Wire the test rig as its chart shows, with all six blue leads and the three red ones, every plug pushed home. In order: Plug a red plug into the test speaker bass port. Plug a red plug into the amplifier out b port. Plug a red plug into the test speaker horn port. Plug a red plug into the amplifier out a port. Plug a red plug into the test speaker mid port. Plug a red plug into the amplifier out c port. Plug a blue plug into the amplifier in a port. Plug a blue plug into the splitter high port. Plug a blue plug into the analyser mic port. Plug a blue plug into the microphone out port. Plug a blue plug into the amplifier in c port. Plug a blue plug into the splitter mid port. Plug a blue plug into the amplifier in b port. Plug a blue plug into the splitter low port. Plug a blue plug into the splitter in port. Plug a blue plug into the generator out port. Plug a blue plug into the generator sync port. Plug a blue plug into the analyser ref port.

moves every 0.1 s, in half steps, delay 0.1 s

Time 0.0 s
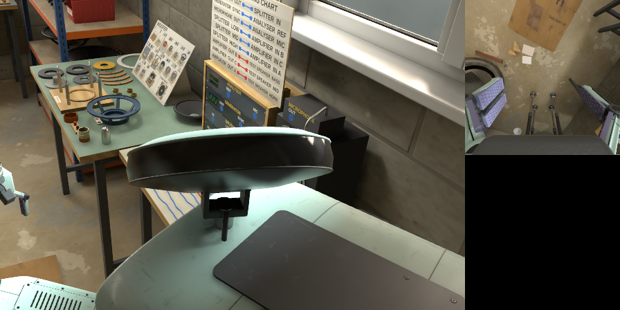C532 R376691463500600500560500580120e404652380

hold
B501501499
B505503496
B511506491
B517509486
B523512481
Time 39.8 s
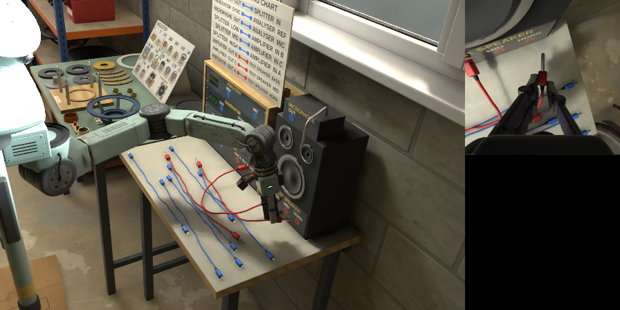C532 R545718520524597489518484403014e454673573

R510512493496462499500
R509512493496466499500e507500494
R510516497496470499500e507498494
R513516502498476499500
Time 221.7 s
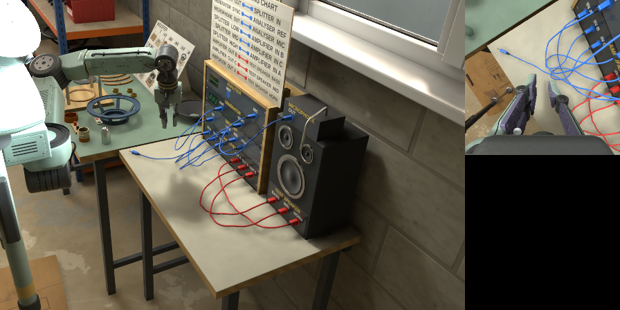C532 R459690606501598521600499503021e371646590

R450532521498462501500e466502491
R452536522498462501500
R457538523500462500500
R458540522500462500500
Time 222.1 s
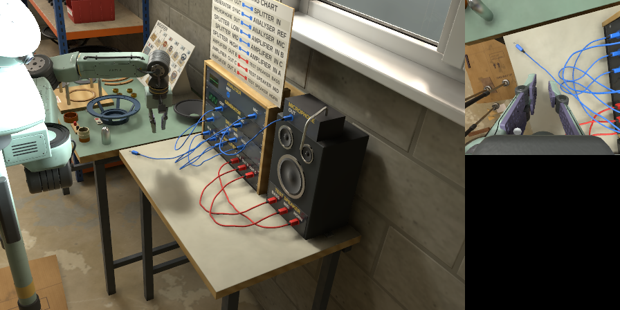C532 R449697611494598520595499530021e364646588

R459540524500462500500
R461542524500462500500
R463544525500462500500e484508496
R466544526500462500500
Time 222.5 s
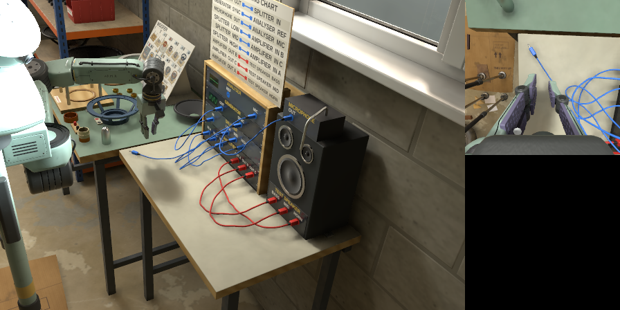C532 R441706615489598518584499555021e359650588

R468546528500460500500
R472546525498462501500
R472550527498462501500
R476548526500464500500
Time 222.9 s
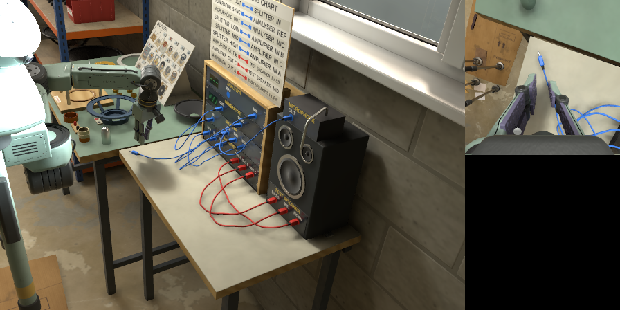C532 R434715621485598513565500576021e357653588

R479542522502468499500e497516503
R485534519502474499500e499510502
R487524514500482500500e499510502
R492516509500488500500e501506502
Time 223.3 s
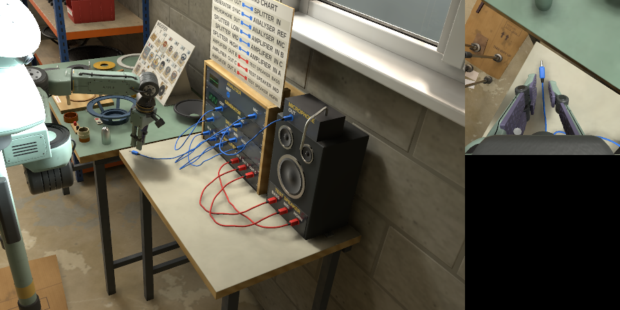C532 R430724625482598510547500588021e356656589

hold
hold
hold
R499512498501502502500
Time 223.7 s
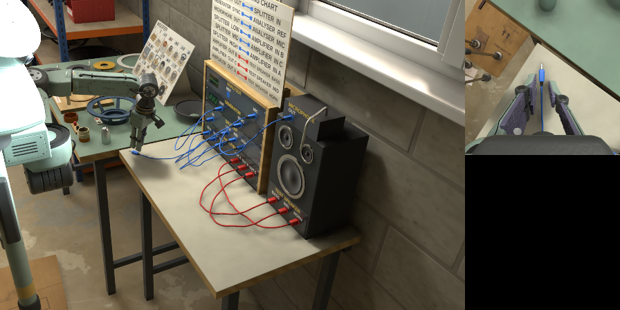C532 R429725626482598509543500590021e356657589

R497524497
R499528496501502502500
R499522498
R500520500
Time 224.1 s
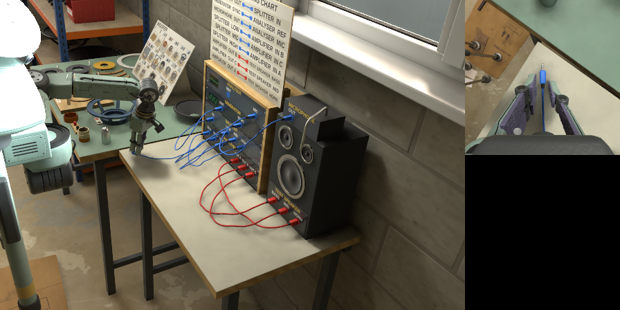C532 R429729626481598510545500589021e356659589

R500520500
R500512500
hold
hold
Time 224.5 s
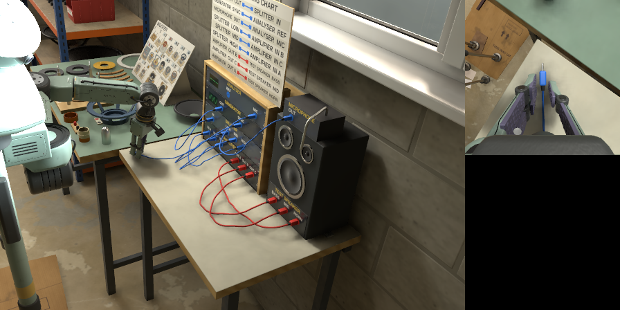C532 R429733626481598510545500589021e356661590

R500500500500500500479
hold
hold
hold
hold
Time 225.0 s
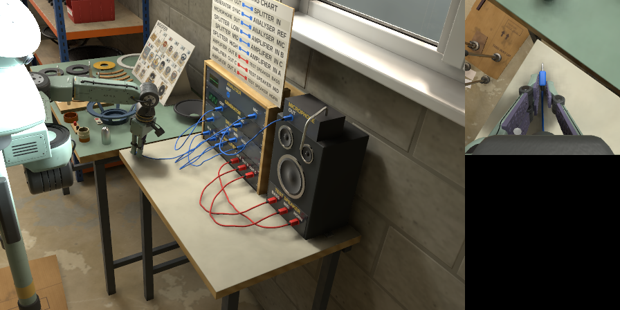C532 R429733626481598510545500589012e356661590

hold
hold
hold
hold
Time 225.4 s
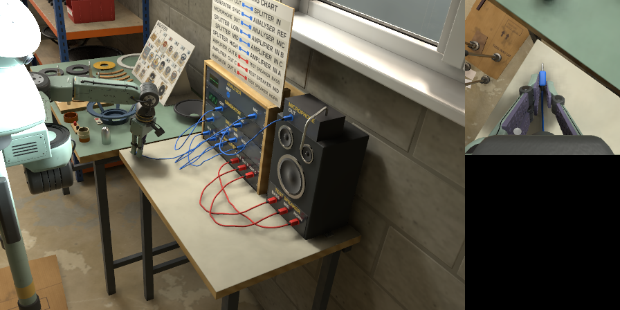C532 R429733626481598510545500589011e356661590

hold
R502480499500502500500
R504460499500506500500
R514452498500516500500e510472497
R524458497500528500500
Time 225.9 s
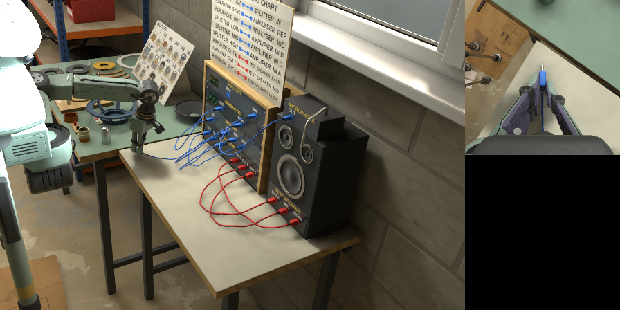C532 R430728626481598510546500589011e356659590

R532458497500534500500
R534458495498538501500
R536456496498538501500
R536458496500538500500
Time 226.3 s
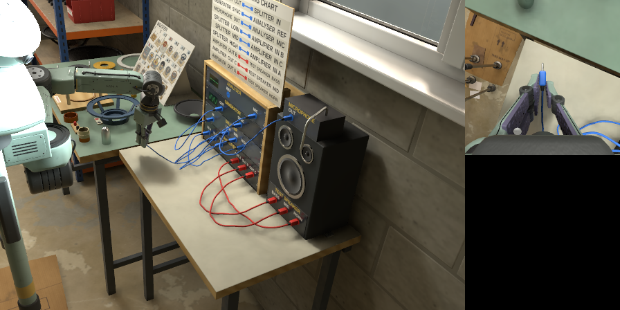C532 R435720625484598514565500576011e359655590

R536458496500538500500e519482501
R536458496500538500500e518480499
R536458496500538500500
R536460496500538500500
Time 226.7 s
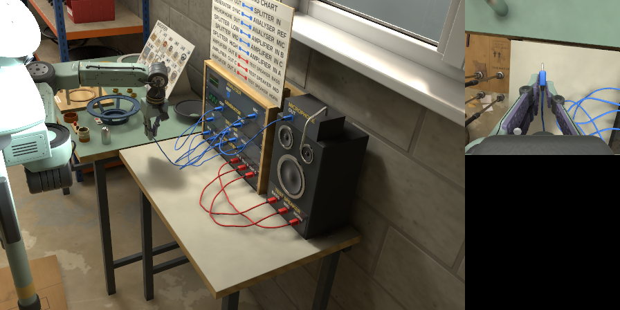C532 R443711624488598518583500555011e363652590

R538460495500538500500
R538460495500538500500
R538460495500538500500
R538462495500538500500e521484500
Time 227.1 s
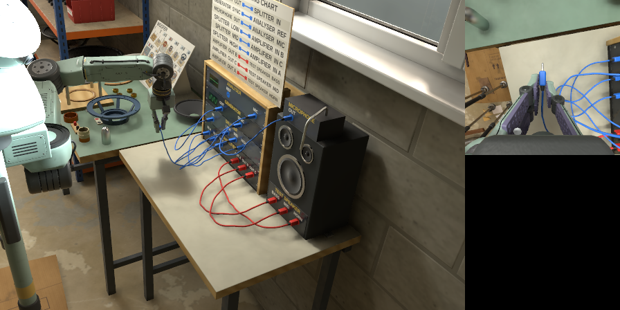C532 R451702623493598520595501530011e367650591

R538464495500538500500
R540460493500540500500
R538462493500538500500
R538464495500538500500
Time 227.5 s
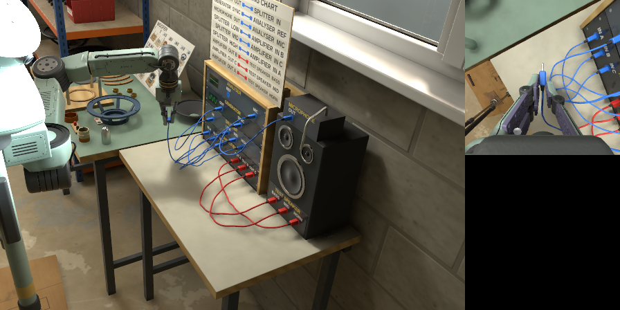C532 R459694622499598521600501502011e372648591

R540464495500538500500
R542464494500538500500
R542464494500538500500e529490500
R542466494500538500500e531488499
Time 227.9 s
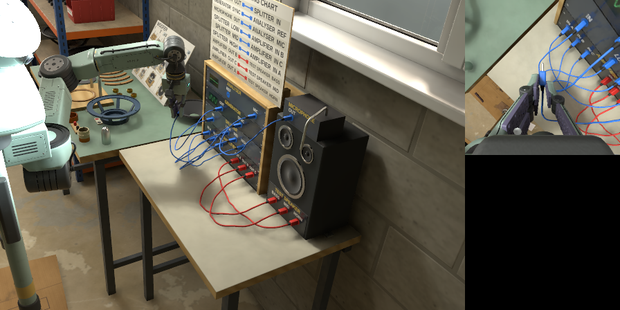C532 R467686621504598520597501475011e378647592

R542464494500538500500
R542464494499538498500
R544466494499538498500
R542470494500536500500
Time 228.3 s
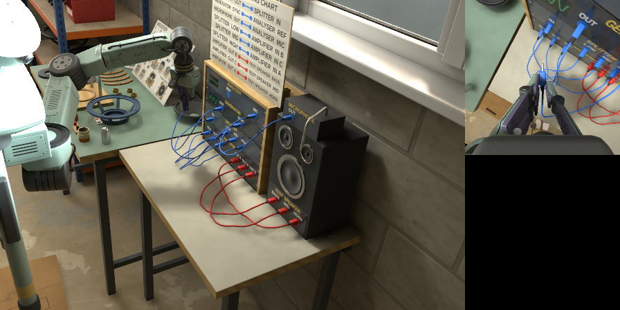C532 R476679620510598518586501449011e385645592

R544468494500538500500
R544468494502538499500e543490496
R544470494502536499500e541488492
R544472494500536500500e546490493
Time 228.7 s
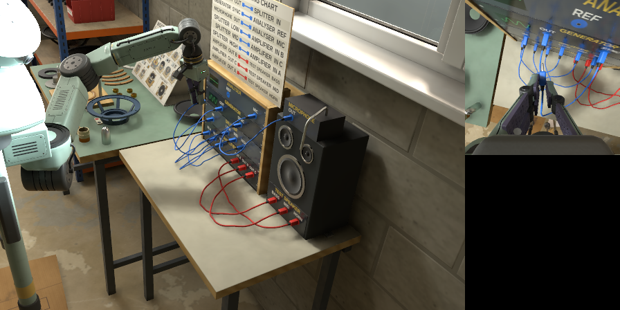C532 R485672619514598514569500428011e394645592

R543478498500530500500
R540486503500522500500
R536494510500512500500
R531500514
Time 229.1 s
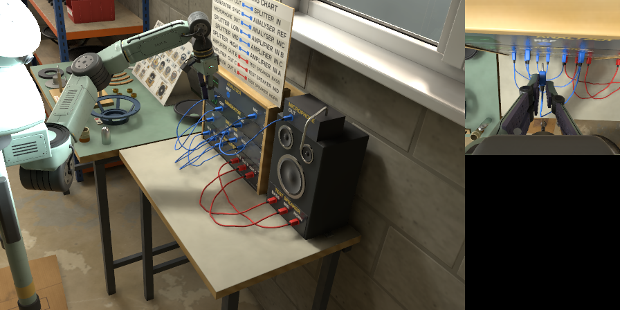C532 R494667618517598511552500414011e404643591

R517502510
R505502503502500499500
R500500500
hold
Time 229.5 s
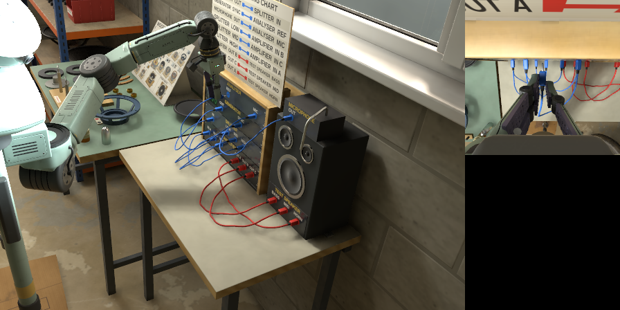C532 R498667620517598510550501413011e409644590

hold
hold
R504498505499500498500
R507498510
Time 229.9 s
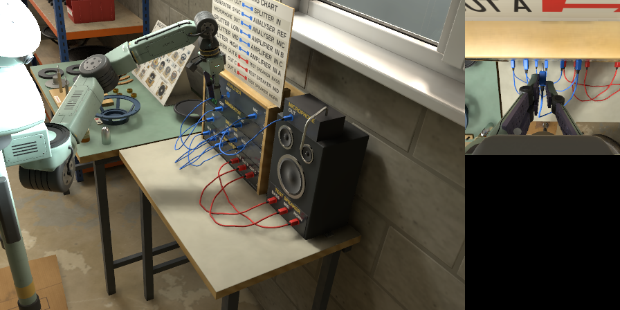C532 R498667620517598511550501413011e409644590

R512498511499498498500
R513500509
R515500508501500498500
R517502510
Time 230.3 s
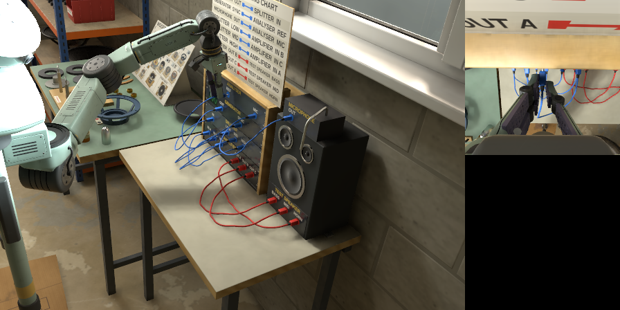C532 R500667622518598510551500414011e411644589

R520502511
R520502511503500497500
R517504510
R512504507
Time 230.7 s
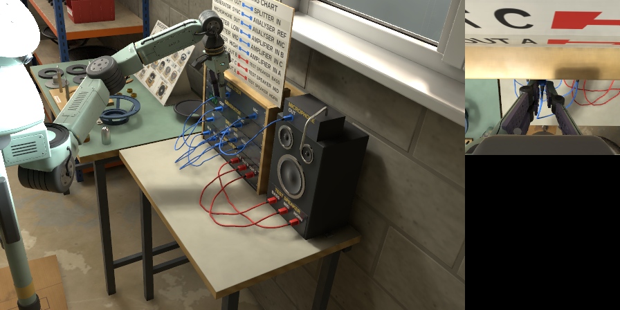C532 R503667623518598511550500414011e414644589

hold
R510502506
R505502503501500498500
R500500500499500498500
R499500498
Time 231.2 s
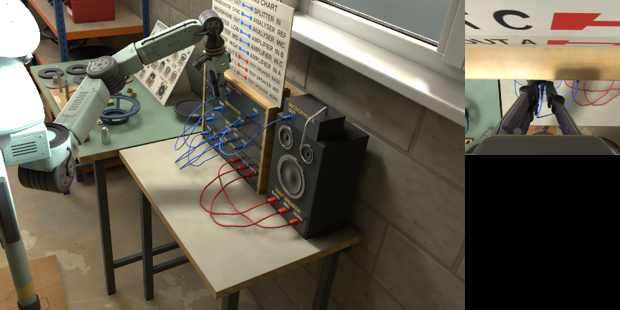C532 R503667623518598511550500414011e414644589

R499500498500500500500
Re499492496
hold
hold
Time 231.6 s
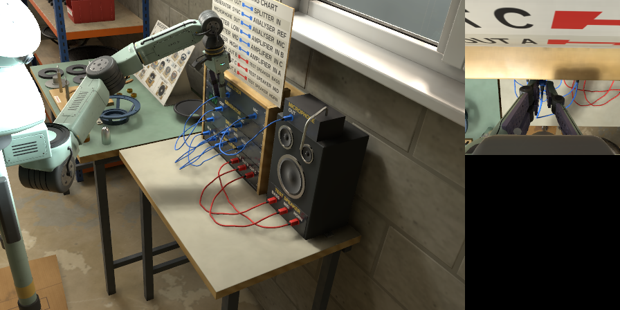C532 R503667623518598511551500414011e414644589

R500500500500500500510
hold
hold
hold
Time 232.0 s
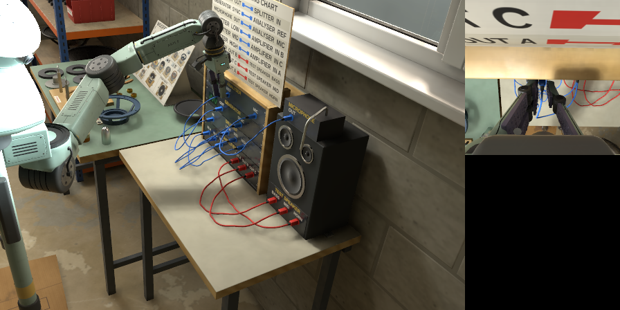C532 R503667623519598511551500414018e414644588

R498498499
R488486493
R475474484
R453470474
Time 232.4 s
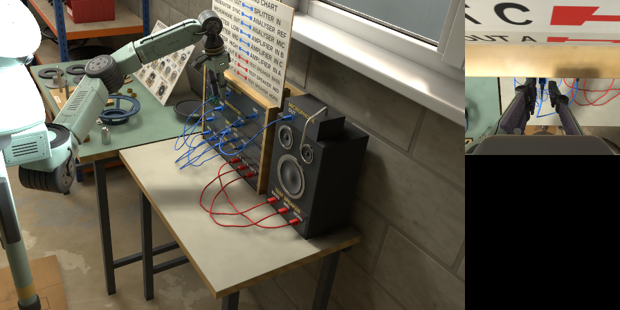C532 R502666623518598511551500414021e413643589

R436476464
R421488456e412492511
R411496450498502501540e400496508
R406500448498502501540e399502504
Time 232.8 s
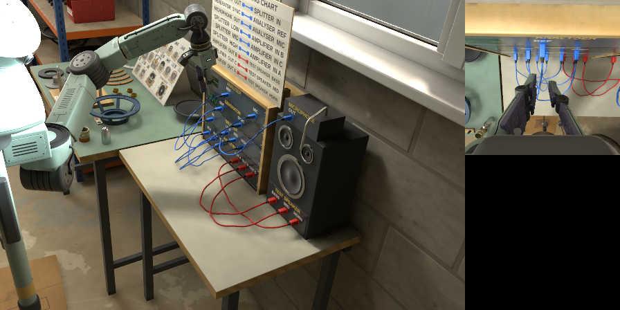C532 R490661616519598512551500414021e399641590

R404502446498500501540e402508499
R406502448498500501540e407508493
R408502447498500501540e412510490
R418500453496502501540e426510488
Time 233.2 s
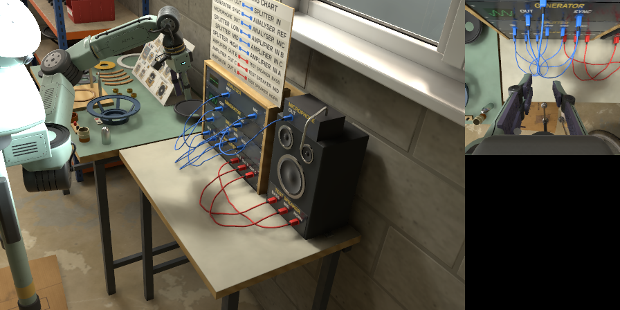C532 R470661605519597512550501414041e378642590

R431500461497502503540
R448502471499500502540
R465502479498500501540
R483500490498500501540
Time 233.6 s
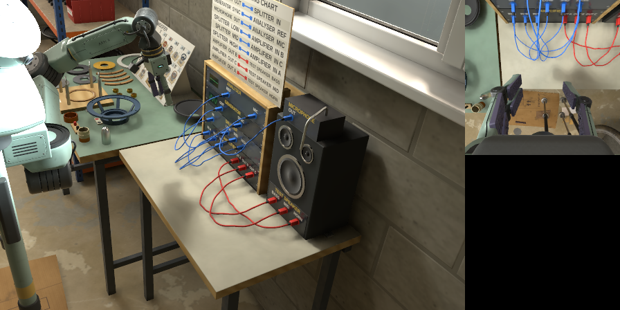C532 R456661596519597512550501413076e364644587

R495500497499500502535
R500500500
hold
hold
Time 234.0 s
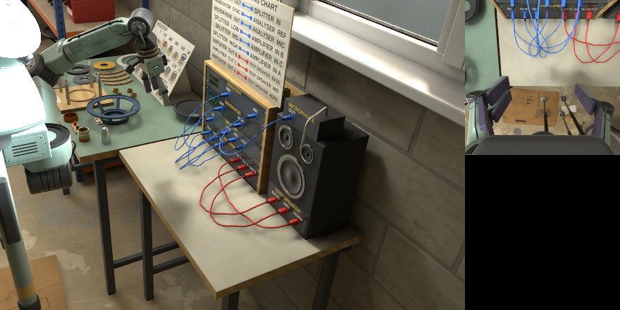C532 R453661595519598511550500413111e363645587

hold
hold
hold
hold
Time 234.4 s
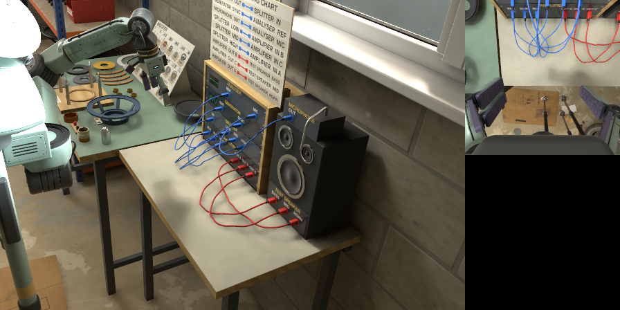C532 R453661595518598511550500413120e363645587

hold
hold
hold
hold
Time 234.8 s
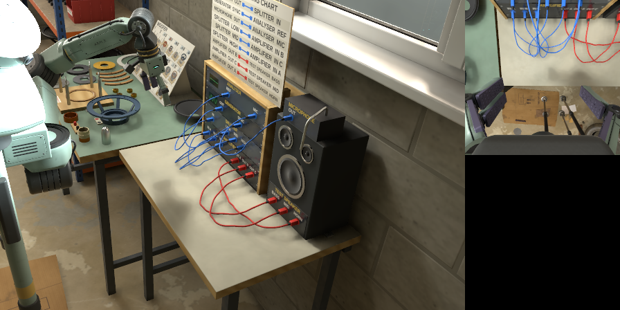C532 R453661595518598511550500413120e363645587

hold
hold
hold
hold
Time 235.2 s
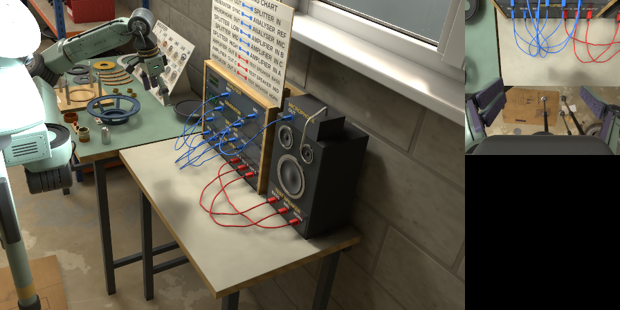C532 R453661595518598511550500413120e363645587

done
